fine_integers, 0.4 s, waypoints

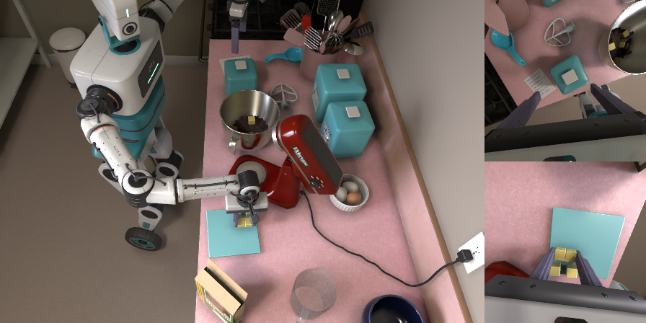R 560 -352 23, 0 0 -100, -95 -30 0, 51. L 390 288 268, 0 0 -100, 0 -100 0, 128. Base. Camera 634 -901 1186, -10 56 -82, 98 22 3
56041,-35202,2262,-25319,18583,31,5083,38952,28773,26818,31409,29,-5,12800,0,0,0

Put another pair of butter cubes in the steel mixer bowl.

53268,-33442,8567,-25313,18588,26,4894,38929,28764,26797,31409,30,-7,12800,-1,0,0
